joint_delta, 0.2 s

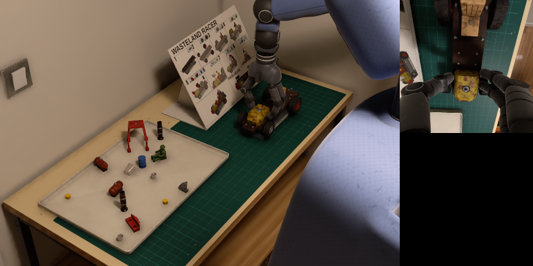R joints 103 51 -123 87 -67 10 -70, 814 -485 90, -1 2 -100, -96 -28 0, 55, tips 0 -39 177, 15 38 178, -15 39 178. Torso joints 786. Base. Camera -299 648 1151, 63 -50 -59, -62 -78 -1

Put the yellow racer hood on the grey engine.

R510502503504489504500506t500496500i500502500m500502500 B500500500
